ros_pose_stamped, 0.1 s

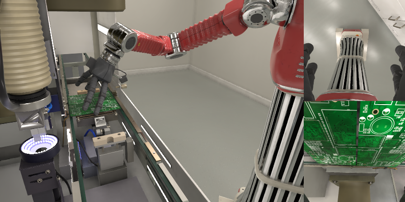R 341 -720 144, 39 -42 -82, 70 71 -4, 126, tips 18 -98 130, 18 98 131, -18 98 131, -18 -97 132. L 398 -27 353, 0 0 -100, 0 -100 0, 126, tips 18 74 147, 18 -74 147, -18 -74 147, -18 74 147. Camera 857 -271 434, -85 -34 -41, -38 92 2
right_pose: {position: {x: 0.3410, y: -0.7199, z: 0.1443}, orientation: {x: 0.356, y: 0.885, z: -0.131, w: 0.272}}
right_gripper: {position: 0.1261}
right_thumb: {thumb_x: 0.0185, thumb_y: -0.0975, thumb_z: 0.1297}
right_index: {index_x: 0.0184, index_y: 0.0981, index_z: 0.1313}
right_middle: {middle_x: -0.0184, middle_y: 0.0980, middle_z: 0.1315}
right_ring: {ring_x: -0.0184, ring_y: -0.0974, ring_z: 0.1318}
left_pose: {position: {x: 0.3976, y: -0.0272, z: 0.3532}, orientation: {x: -1.000, y: 0.000, z: 0.001, w: 0.000}}
left_gripper: {position: 0.1261}
left_thumb: {thumb_x: 0.0184, thumb_y: 0.0740, thumb_z: 0.1466}
left_index: {index_x: 0.0184, index_y: -0.0740, index_z: 0.1466}
left_middle: {middle_x: -0.0184, middle_y: -0.0740, middle_z: 0.1466}
left_ring: {ring_x: -0.0184, ring_y: 0.0741, ring_z: 0.1465}

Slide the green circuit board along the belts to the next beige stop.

right_pose: {position: {x: 0.3301, y: -0.7291, z: 0.1446}, orientation: {x: 0.358, y: 0.884, z: -0.141, w: 0.267}}
right_thumb: {thumb_x: 0.0185, thumb_y: -0.0970, thumb_z: 0.1300}
right_index: {index_x: 0.0184, index_y: 0.0976, index_z: 0.1317}
right_middle: {middle_x: -0.0184, middle_y: 0.0982, middle_z: 0.1310}
right_ring: {ring_x: -0.0184, ring_y: -0.0980, ring_z: 0.1312}
left_pose: {position: {x: 0.3980, y: -0.0271, z: 0.3530}, orientation: {x: -1.000, y: 0.000, z: 0.001, w: 0.000}}
